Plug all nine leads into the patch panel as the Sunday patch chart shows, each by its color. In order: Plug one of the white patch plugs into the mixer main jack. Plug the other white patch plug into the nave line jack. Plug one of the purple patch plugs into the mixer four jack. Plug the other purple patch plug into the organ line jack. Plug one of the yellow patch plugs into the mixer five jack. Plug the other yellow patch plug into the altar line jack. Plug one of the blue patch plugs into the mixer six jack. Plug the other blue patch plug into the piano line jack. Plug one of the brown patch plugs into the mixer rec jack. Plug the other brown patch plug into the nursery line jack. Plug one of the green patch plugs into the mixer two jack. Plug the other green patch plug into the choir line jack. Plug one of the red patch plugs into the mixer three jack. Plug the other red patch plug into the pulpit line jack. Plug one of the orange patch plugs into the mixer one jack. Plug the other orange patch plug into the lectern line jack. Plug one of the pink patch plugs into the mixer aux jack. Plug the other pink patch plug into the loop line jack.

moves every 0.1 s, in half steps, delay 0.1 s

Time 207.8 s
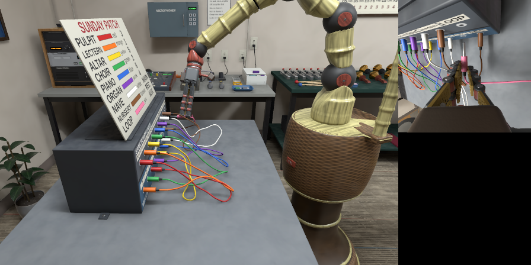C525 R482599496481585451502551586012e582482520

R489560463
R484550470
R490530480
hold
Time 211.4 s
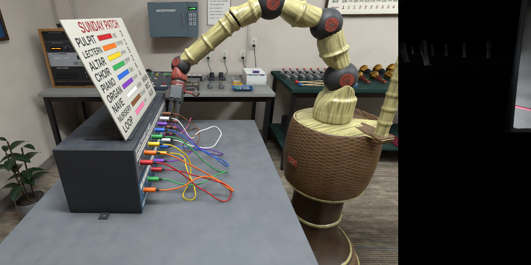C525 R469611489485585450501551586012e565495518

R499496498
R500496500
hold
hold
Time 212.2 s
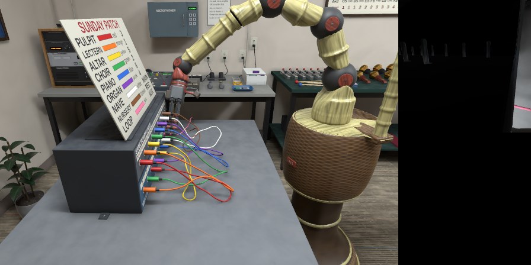C525 R469611489483585450501551586012e567493518

hold
hold
hold
hold
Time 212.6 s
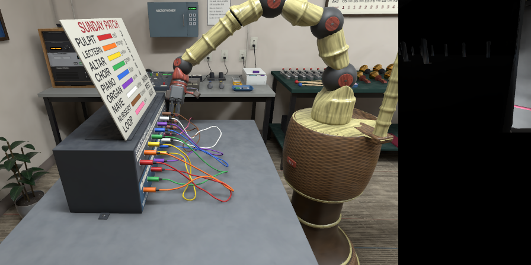C525 R469611489483585450501551586012e567493518

hold
hold
hold
hold
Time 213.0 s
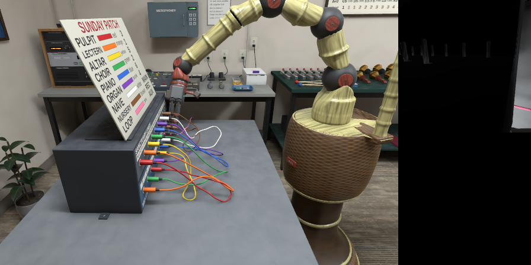C525 R469611489483585450501551586012e567493518

hold
hold
hold
hold
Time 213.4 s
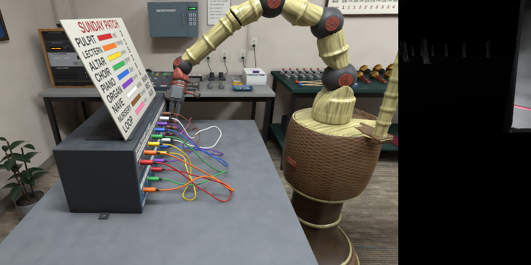C525 R469611489483585450501551586012e567493518

hold
hold
hold
hold
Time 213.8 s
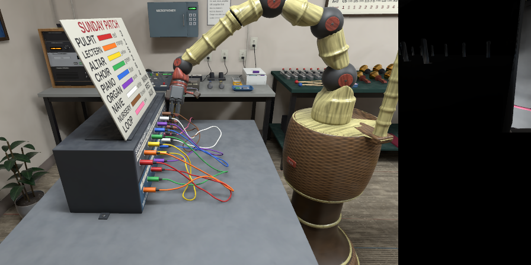C525 R469611489483585450501551586012e567493518

hold
hold
hold
hold
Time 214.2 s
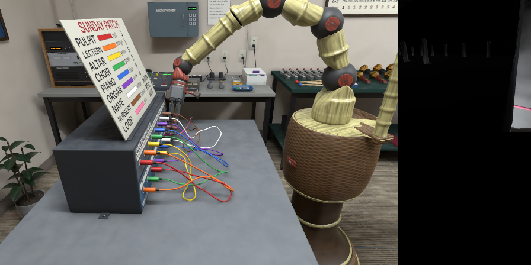C525 R469611489483585450501551586012e567493518

hold
hold
hold
hold
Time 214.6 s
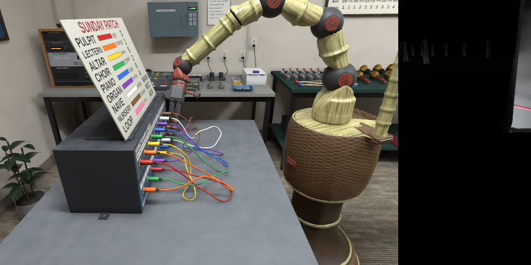C525 R469611489483585450501551586012e567493518

hold
hold
hold
hold
